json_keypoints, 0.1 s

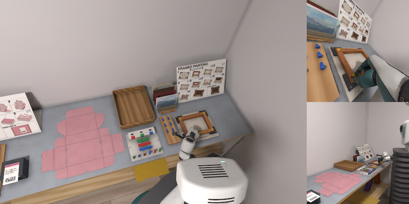R 273 -466 51, 17 -20 -97, 24 -94 24, 0, tips 15 39 124, 16 55 125, 7 45 63, -10 42 56, -22 41 51. Base. Camera 40 169 1292, 40 -42 -82, -66 -75 6
{"arm": {"points": [252.8, -441.6, 166.9, 270.5, -456.3, 48.7, 275.3, -475.1, 53.5], "thumb": [15.1, 38.5, 123.9], "index": [16.3, 54.5, 124.9], "middle": [6.8, 44.8, 63.1], "ring": [-10.4, 42.1, 56.2], "little": [-21.8, 41.4, 51.3]}, "base": [0.0, 0.0, 0.000]}

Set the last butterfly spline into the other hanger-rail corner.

{"arm": {"points": [254.4, -442.3, 164.0, 271.5, -455.9, 45.6, 276.6, -475.0, 50.2], "thumb": [16.3, 52.0, 118.8], "index": [18.0, 42.1, 119.9], "middle": [6.7, 44.2, 63.2], "ring": [-10.6, 42.4, 55.8], "little": [-21.3, 40.8, 51.3]}}
